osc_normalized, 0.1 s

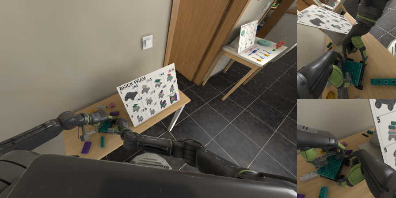R 309 265 792, -1 73 -69, 100 1 0, 52, tips 18 2 125, 16 92 126, 6 44 66, -10 41 59, -22 41 54. L 310 309 819, 5 7 -100, -71 70 1, 16, tips 16 -25 107, 17 -67 108, 6 -45 63, -10 -43 56, -22 -42 51. Base. Camera 92 12 1423, 59 6 -80, 11 -99 0

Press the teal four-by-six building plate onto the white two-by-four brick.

[0.003, -0.002, -0.001, 0.000, 0.000, 0.000, 0.23, 0.000, 0.000, 0.000, 0.000, 0.000, 0.000, 0.000, 0.000, 0.000, 0.000, 0.000, 0.000, 0.000, 0.000, 0.000, -0.011, 0.012, 0.000, 0.000, 0.000, 0.000, 0.98, 0.000, 0.000, 0.000, 0.000, 0.000, 0.000, 0.000, 0.000, 0.000, 0.000, 0.000, 0.000, 0.000, 0.000, 0.000, 0.001, 0.000, -0.001]
